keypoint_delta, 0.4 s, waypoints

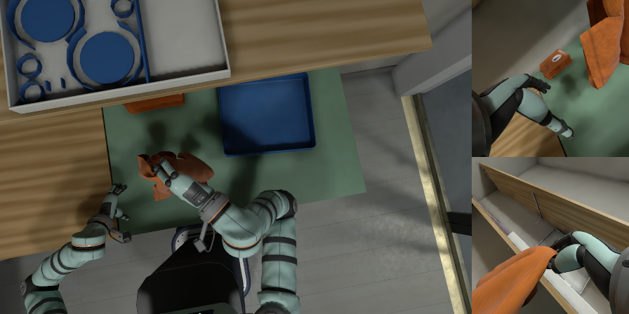R -143 638 50, -60 59 54, -43 -81 40, 0, tips 15 40 102, 19 51 106, 3 44 103. L -338 984 -29, 17 99 1, 16 -2 -99, 81, tips 13 10 104, 18 -88 105, 3 -88 105. Base. Camera 1244, 0 99 11, 100 0 0

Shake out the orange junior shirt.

R500490501492501489491501488t503526483i497474487m501493496 L454515502553485511558484502t500492502i500505501m500502500 B500500500
